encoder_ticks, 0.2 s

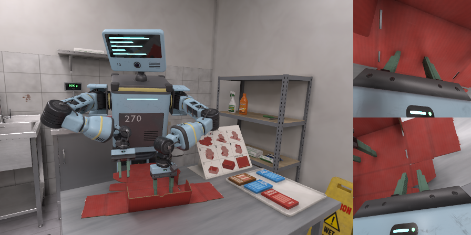R joints 102 28 -122 136 30 -86 -59, 367 -115 57, 58 1 -82, 0 -100 -1, 25. L joints 94 17 -102 86 77 -74 -104, 479 48 15, 4 0 -100, 6 -100 0, 59. Torso joints 481. Base. Camera 1286 -147 480, -94 29 -16, 29 96 3
3207,2372,664,3592,2385,1071,1372,25,3121,2237,891,3028,2924,1209,867,59,481,0,0,2048

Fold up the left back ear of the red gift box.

3163,2326,608,3605,2235,954,1437,25,3112,2238,886,3024,2917,1221,865,60,480,0,0,2048
